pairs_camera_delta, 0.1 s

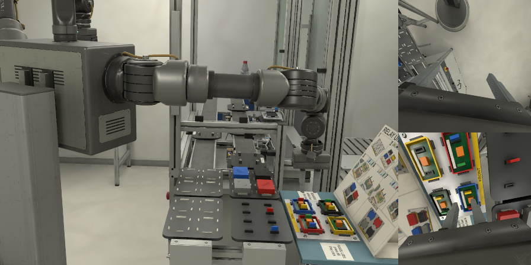R 349 179 1340, -1 97 26, -100 -2 4, 29. L -435 -270 1574, -2 97 26, -84 -16 51, 110. Base. Camera 598, 2 -96 -26

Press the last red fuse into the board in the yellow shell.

R: position x=-52 y=+6 z=-22 rotation rx=+0.1 ry=+0.0 rz=+0.7 | L: position x=-1 y=+0 z=+0 rotation rx=+0.1 ry=+0.0 rz=-0.1 | base forward=+0 left=+0 turn_left=+0.0
